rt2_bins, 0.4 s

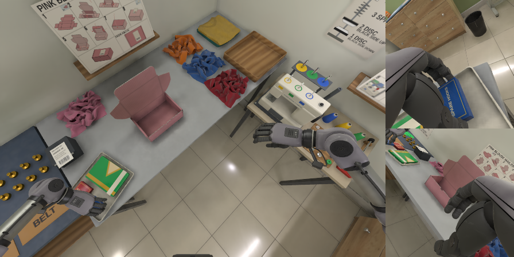R 388 -283 1054, 10 29 -95, 29 90 31, 47, tips 15 16 125, 23 78 125, 5 78 125, -14 78 122, -35 78 109. L 140 463 843, -2 -4 -100, 51 86 -4, 64, tips 14 -5 124, 24 -83 125, 5 -84 125, -14 -84 122, -35 -79 109. Base. Head 0 69. Camera 216 0 1654, 36 0 -93, 0 -100 0

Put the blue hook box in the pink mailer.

0 128 128 128 128 128 128 132 128 128 128 128 128 128 128 128 128 128 128 128 128 128 128 148 117 161 128 128 149 125 128 128 128 128 128 128 128 128 128 128 128 128 128 128 128 128 128 128 128 128
